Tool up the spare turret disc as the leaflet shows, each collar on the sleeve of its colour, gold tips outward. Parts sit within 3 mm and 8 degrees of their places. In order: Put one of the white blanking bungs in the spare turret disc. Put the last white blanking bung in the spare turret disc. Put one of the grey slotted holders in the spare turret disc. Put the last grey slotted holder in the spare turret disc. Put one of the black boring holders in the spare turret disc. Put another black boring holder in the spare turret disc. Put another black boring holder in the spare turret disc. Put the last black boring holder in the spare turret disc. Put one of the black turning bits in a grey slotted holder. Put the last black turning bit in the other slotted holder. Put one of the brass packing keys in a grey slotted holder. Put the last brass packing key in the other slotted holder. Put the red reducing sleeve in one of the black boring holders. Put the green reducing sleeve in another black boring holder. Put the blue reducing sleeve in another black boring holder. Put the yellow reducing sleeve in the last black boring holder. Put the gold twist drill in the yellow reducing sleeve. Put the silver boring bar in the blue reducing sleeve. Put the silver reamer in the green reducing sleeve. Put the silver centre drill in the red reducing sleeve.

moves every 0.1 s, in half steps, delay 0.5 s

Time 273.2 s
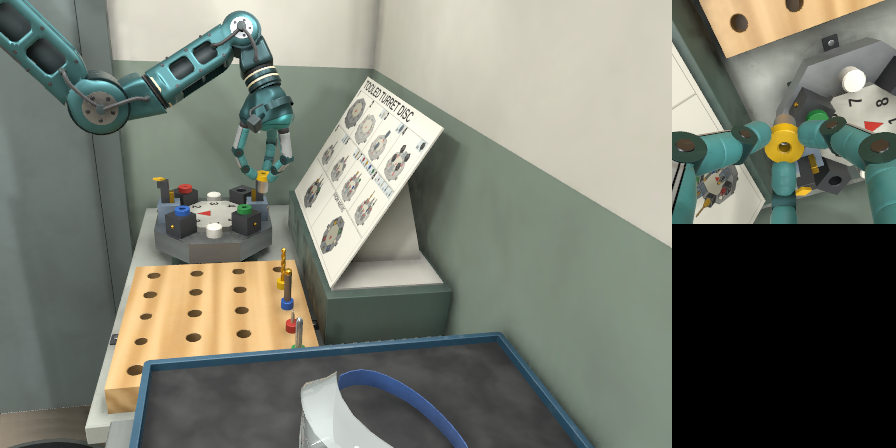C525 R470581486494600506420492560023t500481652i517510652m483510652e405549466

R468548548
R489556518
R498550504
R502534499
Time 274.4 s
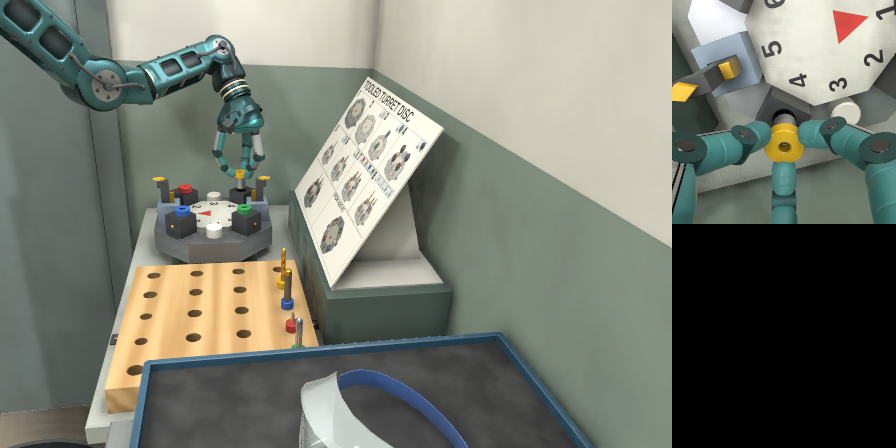C525 R453595526499600500419499558023t500481652i517510652m483510652e396545486

hold
hold
R499500498499500498500
R499506498
R500510500500500497500
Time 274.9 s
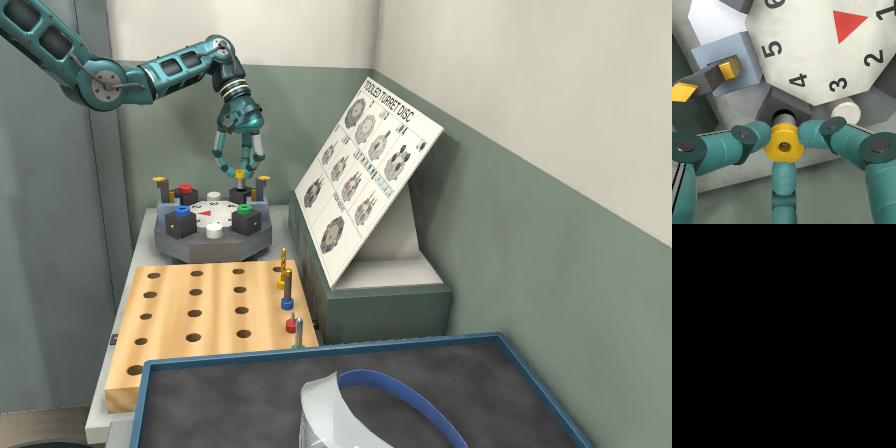C525 R453595526499600500419499558023t500481652i517510652m483510652e396545486

R500510500
R499510498499500498500
R500510500
R500510500
R500508500
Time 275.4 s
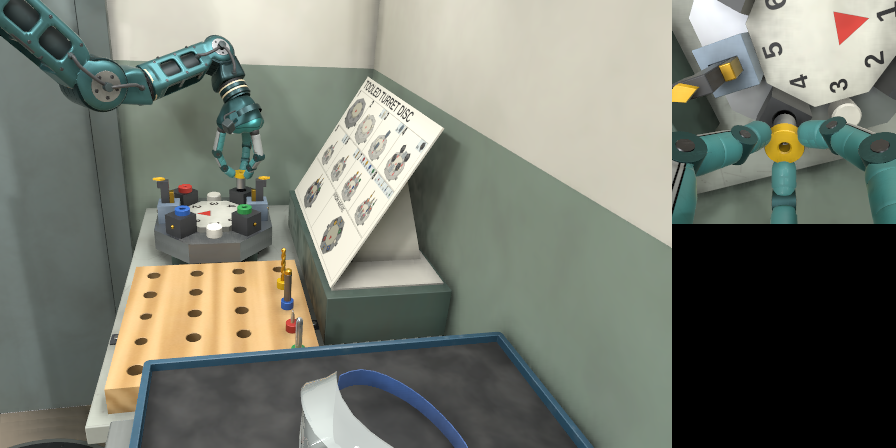C525 R453596525500600500419500558023t500481652i517510652m483510652e396545486

R500510500
R500510500
R500510500
R502510499
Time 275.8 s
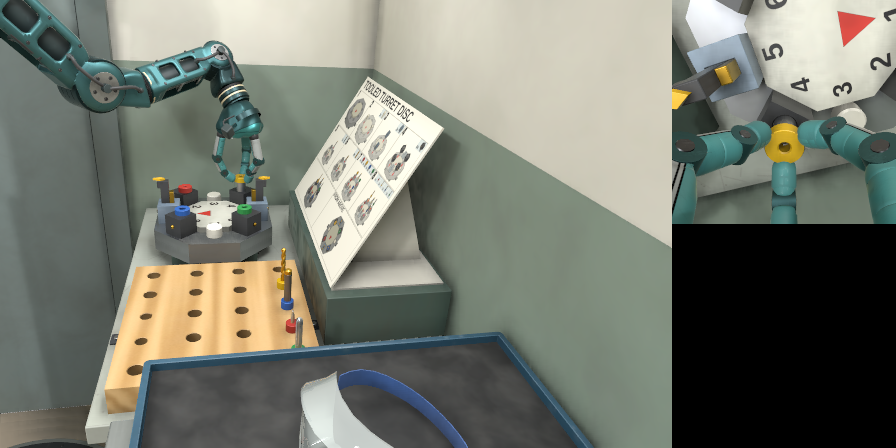C525 R453598525501600500419501558023t500481652i517510652m483510652e395546486

R500510497
R499510498
R500508500
hold
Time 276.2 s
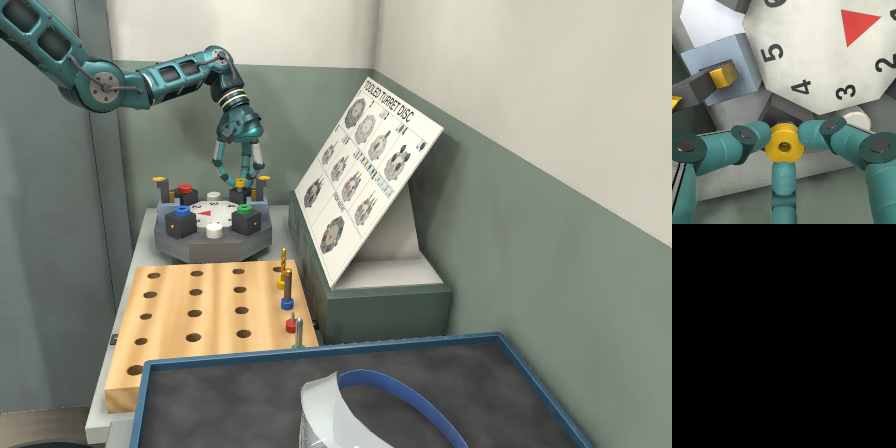C525 R453600526501600500419501558023t500481652i517510652m483510652e395546486

hold
hold
R500500500500498500500t500506497i492495496m508495496
Rt500501500i499500500m501500500
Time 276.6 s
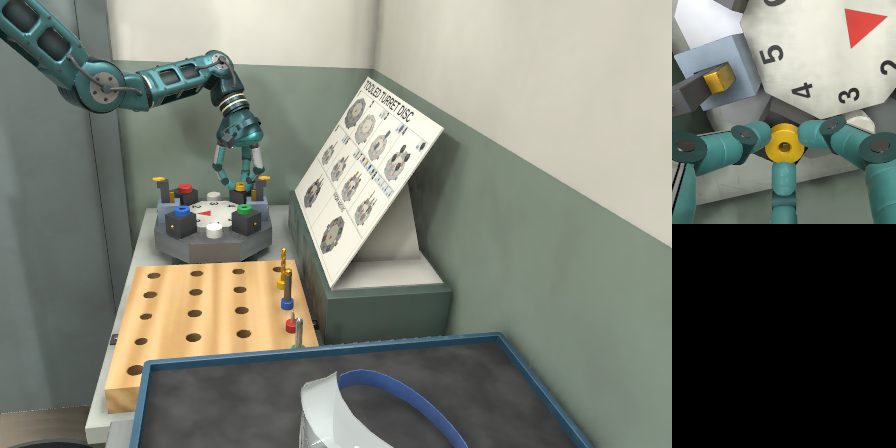C525 R453602525501600500419501558023t500481652i517510652m483510652e395546486

Rt500499500i501500500m499500500
R499496498t500498500i501501500m499501500
R499478498t500498500i502501500m498501500
R502456499t500497500i502501500m498501500
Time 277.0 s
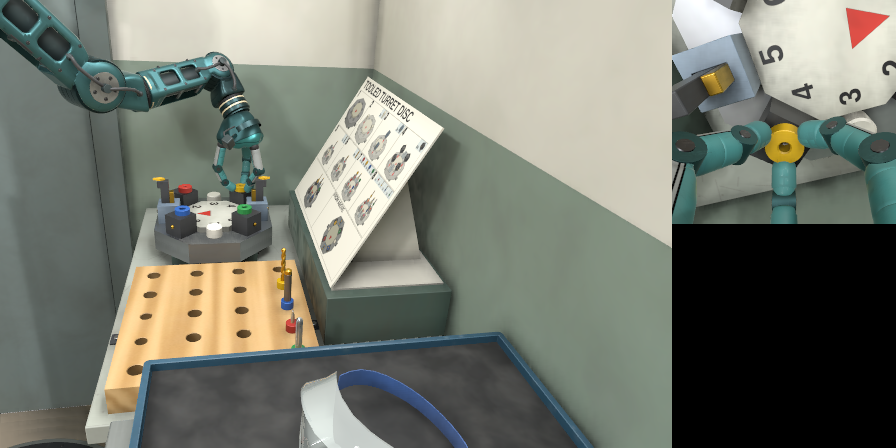C525 R453603526501600500419501558023t500481652i517510652m483510652e395546486

R503442498t500497500m498501500
R507434490t500497500i502501500m498501500
R527436463501500504500m498501500
R550444433502502506500
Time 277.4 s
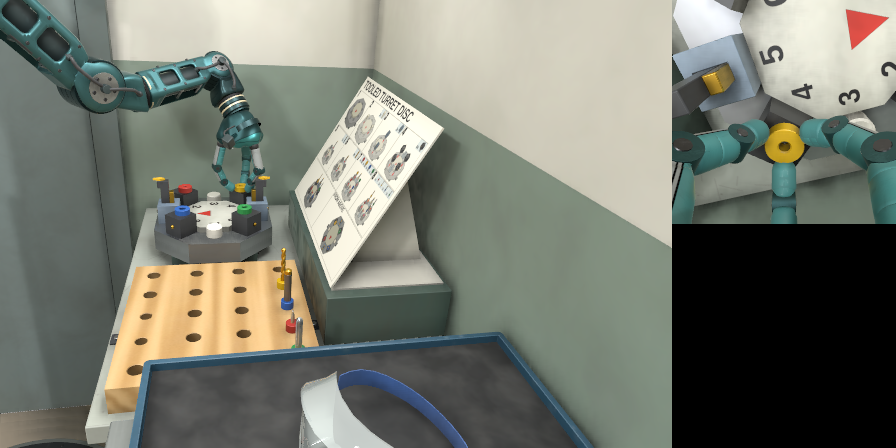C525 R453602525501600500418501557027t500478652i519511652m481511652e395546485

R564466408502502506500i501501500
R569490394501502504500
R566500387500504503500
R557500386501504502500
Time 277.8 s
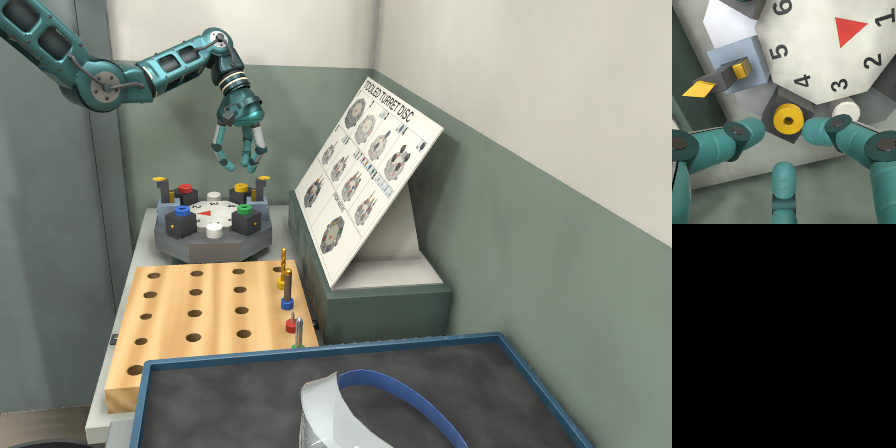C525 R454589524501600500418501557032t500475653i521512652m479512652e396545486

R549500384
R544504381500502500500
R538512380499504498500
R532526382498504497500
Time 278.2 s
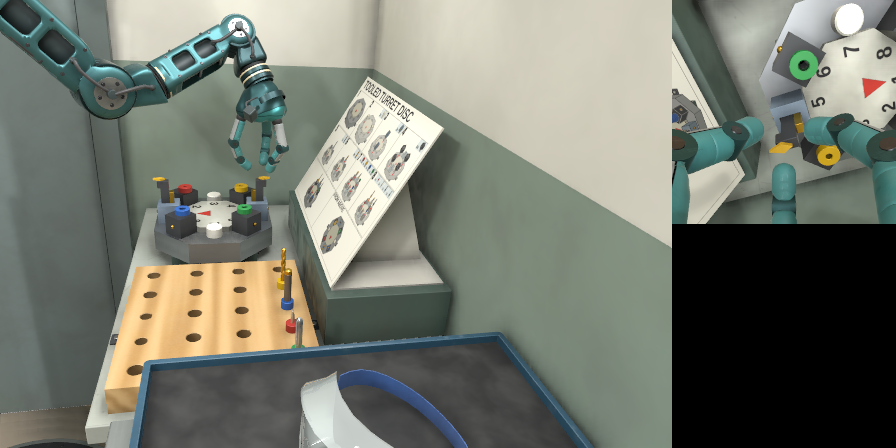C525 R467584503497600501419497559034t500475653i522513652m478513652e403546477

R525550392498504497500
R520572406496506495500
R512592432496506495500
R507598460
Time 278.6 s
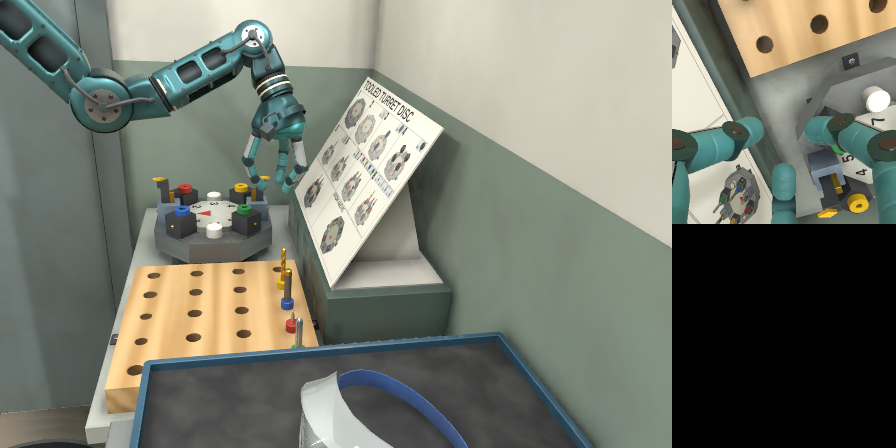C525 R477584477496600502421496561035t500475653i522513652m478513652e408548464

R503586483498502497500
R502566496
R500552503
R500540503
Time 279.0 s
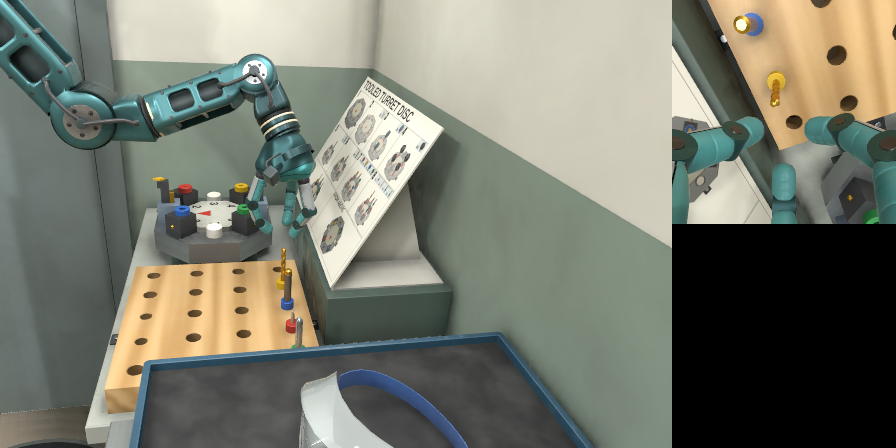C525 R482596454498600501423498564035t500474653i522513652m478513652e406551453

R498524501
hold
R500500500
hold
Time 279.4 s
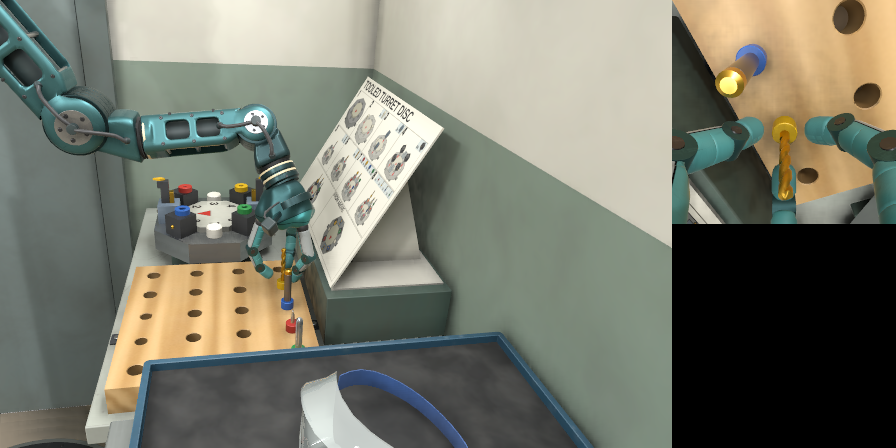C525 R483614451499600500424500565035t500474653i522513652m478513652e405553451

Rt500503500i498499500m502499500
Rt500505500i496498500m504498500
Rt500505500
Rt500505500i496498500m504498500
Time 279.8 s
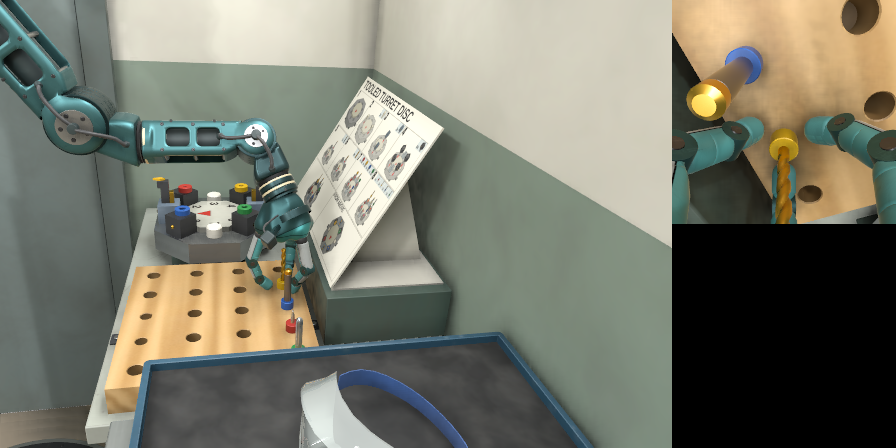C525 R483618451500600500424500564035t500474653i522513652m478513652e405553451

Rt500505500i496498500m504497500
Rt500505500i496498500m504498500
Rt500505500i496498500m504497500
Rt500501500i496498500m505497500
Ri498499500m500500499
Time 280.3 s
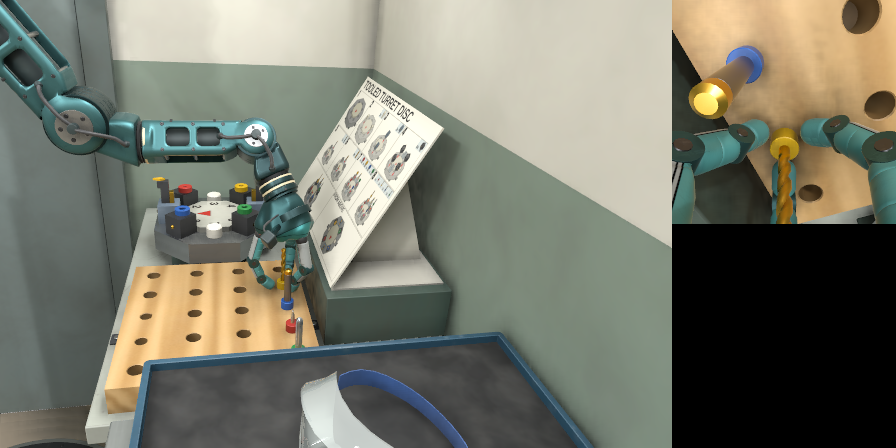C525 R483618451500600500424500565027t500479653i519511652m481511652e405553451

Rt500506497i494497497m507496496
Rt500511495i488493493m512493493
Rt500515493i484491490m517490490
R500496500
R500480500
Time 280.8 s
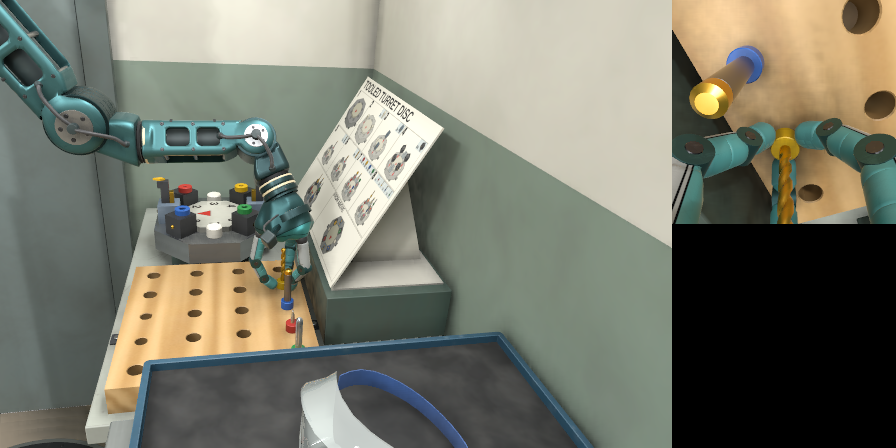C525 R483618451500600500424500565018t500484653i516509653m484509653e405553451

R500464500t500509496i490494494m511493494
R500458500
R500462500i489493494m512493494
R500478500t500511495i487492493m514492493
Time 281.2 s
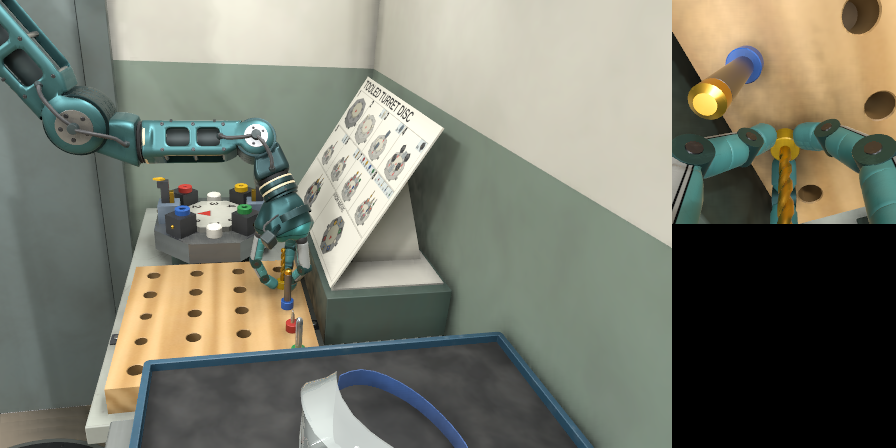C525 R483618451500600500424500565016t500485652i514508652m485508652e405553451

Rt500512494i485492492m515491492
Rt500513494m516490491
hold
R500494500
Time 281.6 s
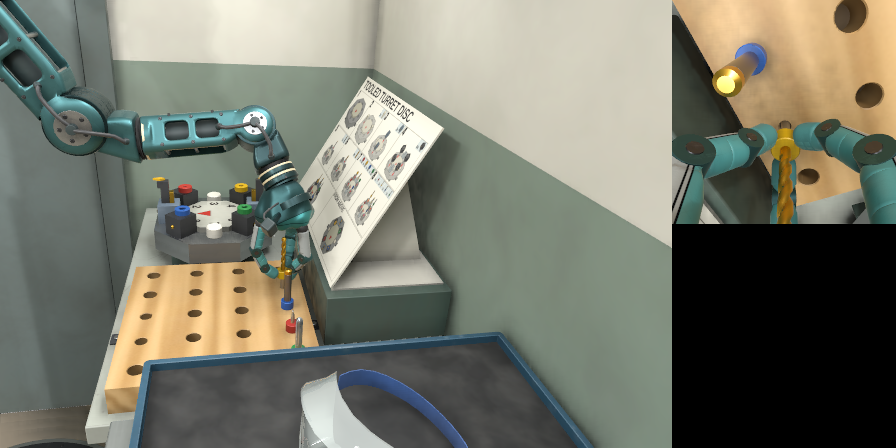C525 R483612451500600500424500565016t500485652i514508652m485508652e404553451

R500466503
R498436511
R494412529502498503500
R489400553504496505500
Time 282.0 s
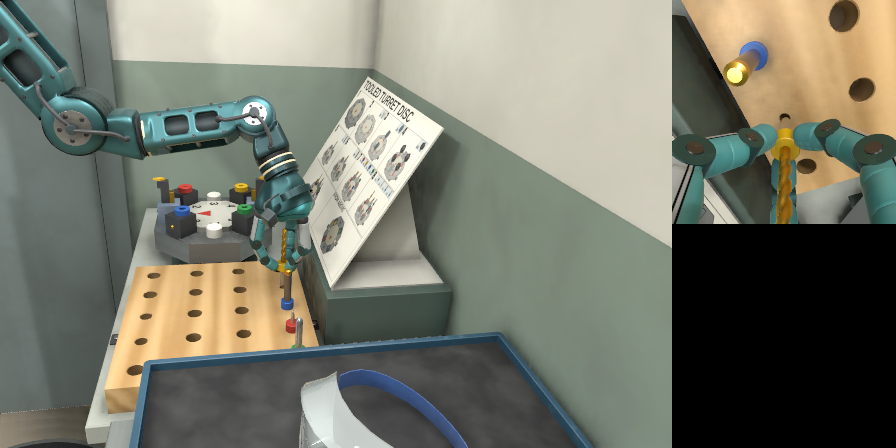C525 R483609451500600500424500564015t500485652i514508652m486508652e404553451

R484410579504496505500
R478430601504498505500
R471452616
R466472619501500504500
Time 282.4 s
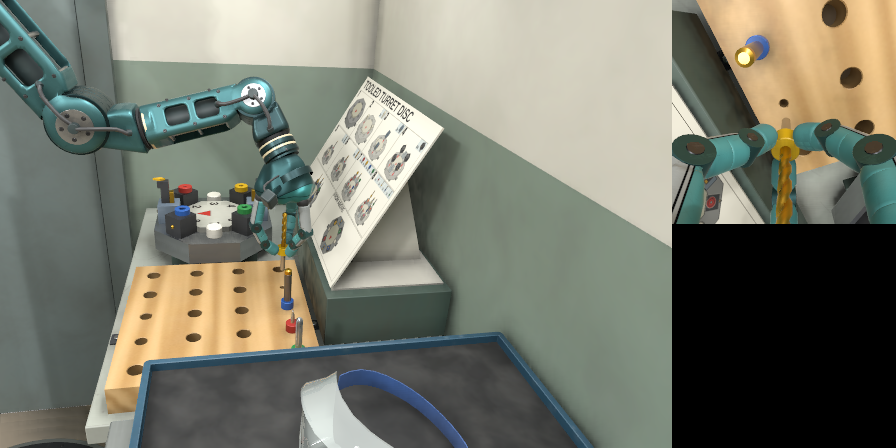C525 R482600452500600500424500565015t500486652i514508652m486508652e405553451

R459488620500500503500
R454494619
R447498616499500498500
R442500613499502496500
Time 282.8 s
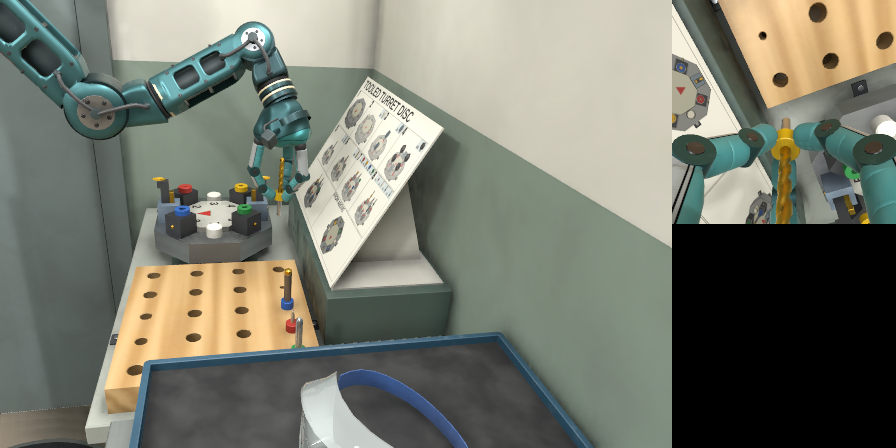C525 R479582471498600503422496563015t500486652i514508652m486508652e408549459

R434500609499502496500
R431504601499500496500
R444524579499500496500
R461546551
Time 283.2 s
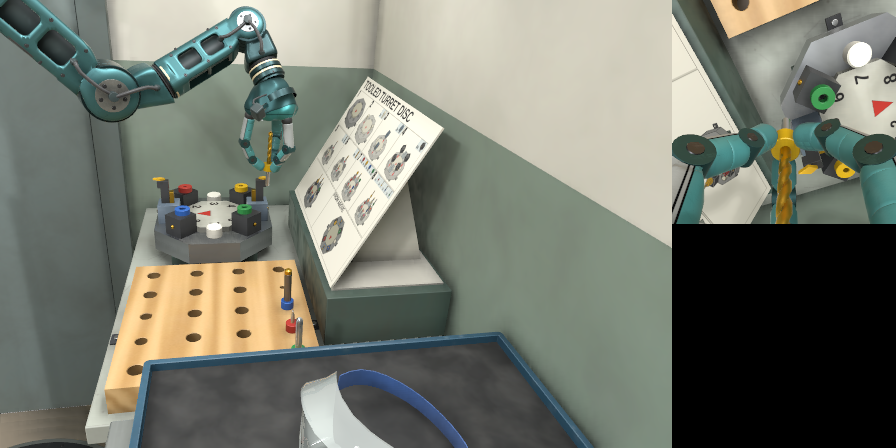C525 R470579497497600502422496563015t500486652i514508652m486508652e407545472

R479552523499500498500
R494542505
R502524499
hold
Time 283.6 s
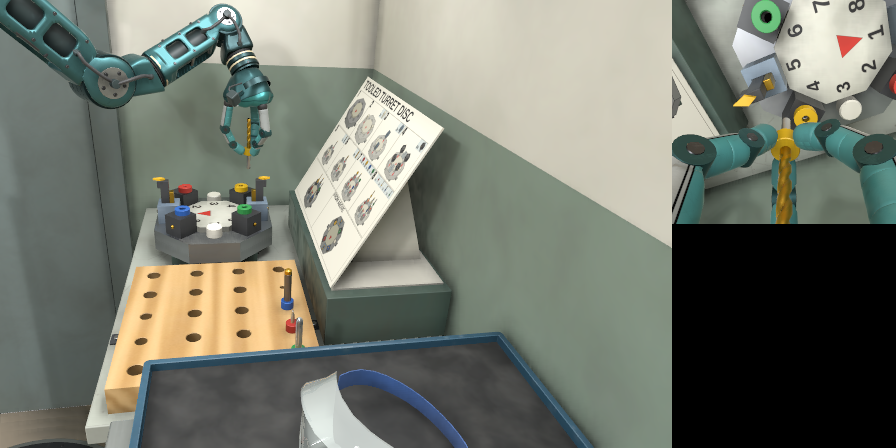C525 R457580521501600501423500563015t500486652i514508652m486508652e400543485

hold
hold
hold
hold
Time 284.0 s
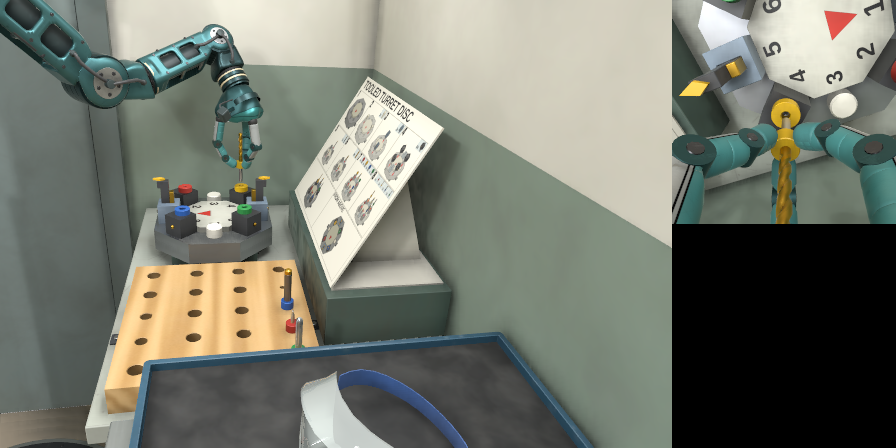C525 R453590525502600499423502564015t500486652i514508652m486508652e396544487

R499502498
R499506498
R500510500
R500510500
R500510500
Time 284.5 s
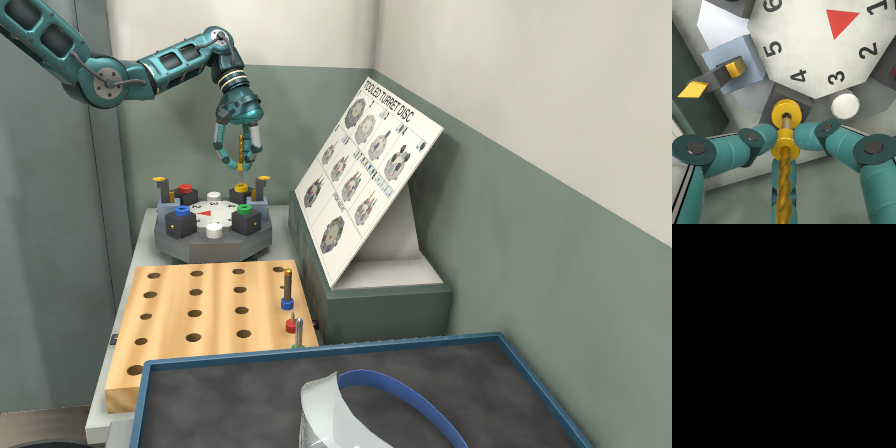C525 R453591525502600500423502564015t500486652i514508652m486508652e396544487

R500512500
R499512498
R499510498
R500510500
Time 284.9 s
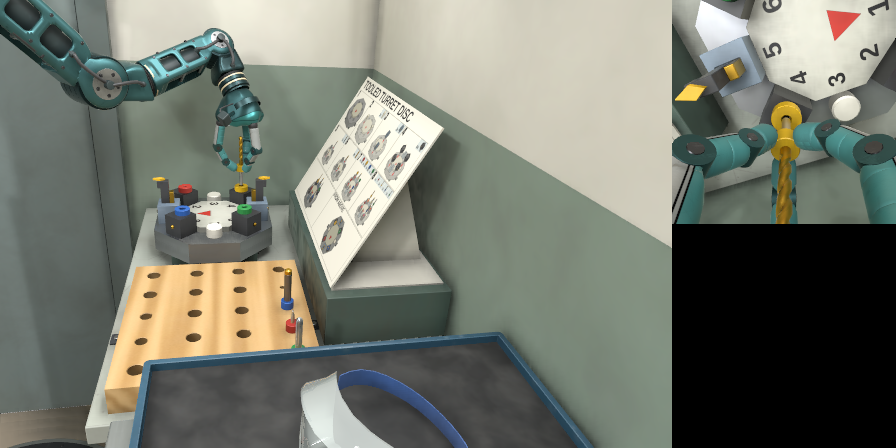C525 R453592525502600500423502564015t500486652i514508652m486508652e396544487

R500510500
R500510500
R500510500
R500510500
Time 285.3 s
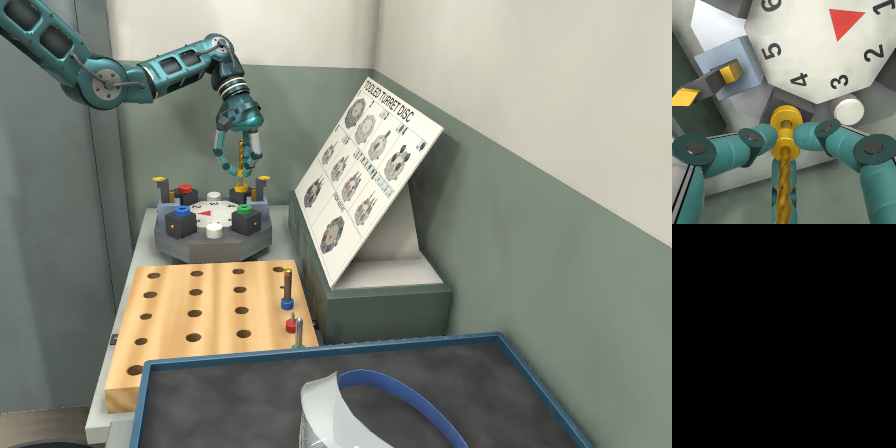C525 R453594525502600500423502564015t500486652i514508652m486508652e396545487

R500510500
R500510500
R499510498
R499508498
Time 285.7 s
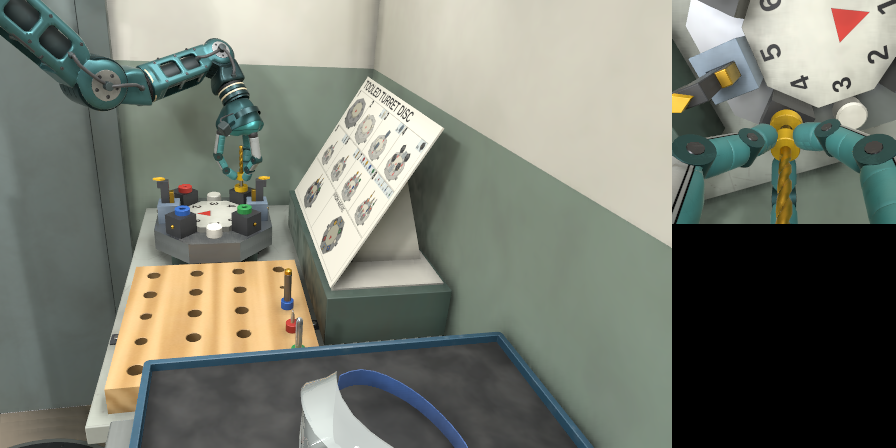C525 R453597525502600500423502564015t500486652i514508652m486508652e396545486

R500504500
hold
hold
Rt500507497i492496496m508495496
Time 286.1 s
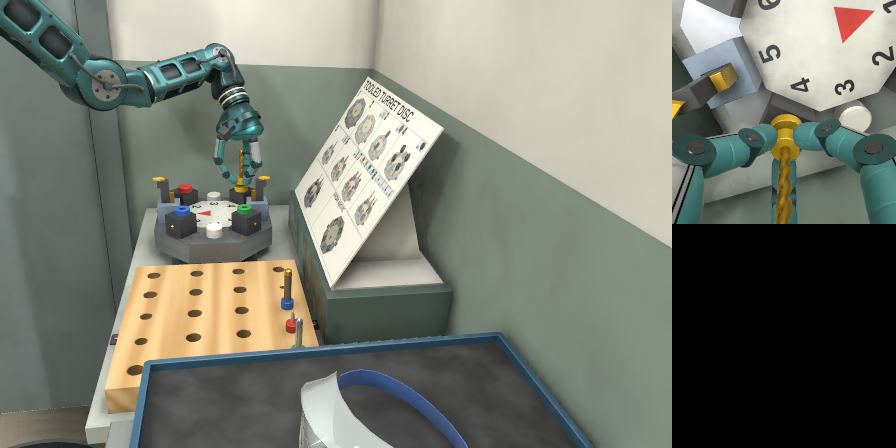C525 R453599525502600500423502564015t500486652i514508652m486508652e396545486

R500502500500498500500t500501500i499500500m501500500
Rt500499500i501500500m499500500
R500498500t500498500i501501500m499501500
R500480500t500498499i502501499m498501499
R500458500t500498499i502501499m498501499
R500446500t500494500i505503500m496503500
